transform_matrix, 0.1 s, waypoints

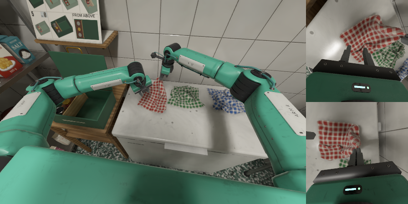R 737 49 150, 13 24 -96, 99 1 14, 2. L 605 138 129, 29 -7 -95, 56 -80 23, 38. Base. Head 9 52. Camera 131 13 653, 61 9 -79, 15 -99 0
right matrix: -0.040 0.990 0.134 0.737 0.970 0.007 0.241 0.049 0.238 0.140 -0.961 0.150; gripper: 0.002
left matrix: 0.778 0.555 0.293 0.605 0.598 -0.798 -0.074 0.138 0.193 0.233 -0.953 0.129; gripper: 0.038
base: 0.000 0.000 0.000
head: 0.150 0.901

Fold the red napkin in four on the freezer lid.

right matrix: -0.040 0.990 0.136 0.738 0.970 0.005 0.243 0.049 0.240 0.142 -0.960 0.150; gripper: 0.003
left matrix: 0.881 0.364 0.303 0.588 0.396 -0.917 -0.047 0.115 0.260 0.161 -0.952 0.099
base: 0.000 0.000 0.001
head: 0.143 0.899
